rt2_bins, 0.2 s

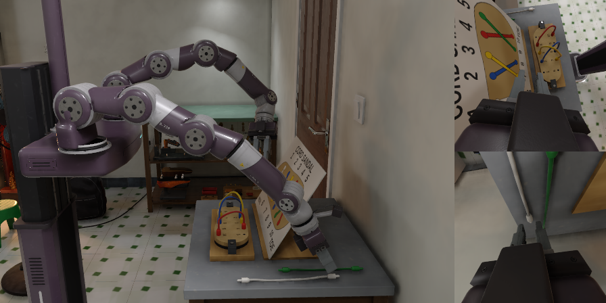R 696 -257 847, 50 3 -87, -7 100 0, 24. L 546 119 1030, -13 -61 -78, -95 30 -8, 24. Base. Camera 428 -1221 1433, 0 96 -27, 100 -1 -1

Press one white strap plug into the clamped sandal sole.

0 128 128 128 128 128 128 190 128 128 128 128 128 128 190 128 128 128
